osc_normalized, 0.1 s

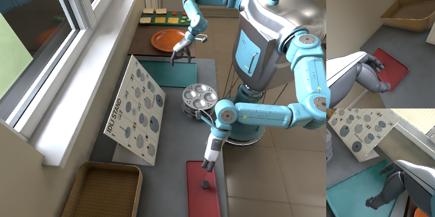R 508 -72 106, 1 17 -99, 100 -2 1, 52, tips 18 -4 123, 21 93 125, 6 34 76. L 568 494 94, 0 -12 -99, -43 -89 11, 45, tips 15 -17 125, 24 -77 125, 6 -77 125. Base. Camera 780 745 810, -11 -59 -80, -97 23 -3

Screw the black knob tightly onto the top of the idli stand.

[0.000, 0.000, 0.000, 0.000, 0.000, 0.000, -0.07, 0.000, 0.000, 0.000, 0.000, 0.000, 0.000, 0.000, 0.000, 0.000, 0.035, 0.086, -0.023, 0.002, 0.017, 0.099, 0.06, 0.000, 0.000, 0.000, 0.000, 0.000, 0.000, 0.000, 0.000, 0.000, 0.000, 0.000, 0.000]
